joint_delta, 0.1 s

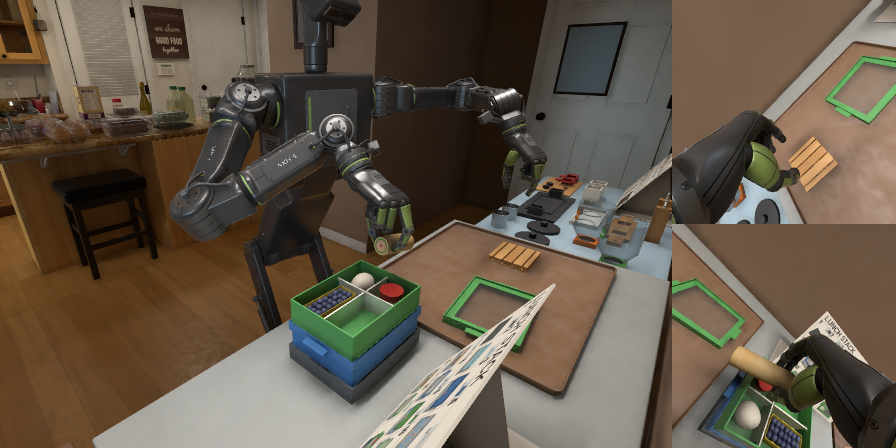R joints 50 38 -49 127 31 -94 43, 472 -133 206, 16 -9 -98, 95 27 13, 28, tips 15 25 124, 23 68 125, 6 68 125, -10 43 56, -22 42 51. L joints 92 81 -91 118 70 -64 42, 449 352 216, -6 -1 -100, -100 1 6, 29, tips 15 -16 124, 15 -77 125, 6 -44 74, -10 -40 66, -22 -39 60. Torso joints 455. Base. Camera 917 -572 512, -74 53 -40, 58 81 0

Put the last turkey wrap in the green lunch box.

R501558533472536543452485t501512497i500495499m500493498r500499500l500500500 L499500500500500501499501t500501500i500500500m500500500l500500500 B500500500
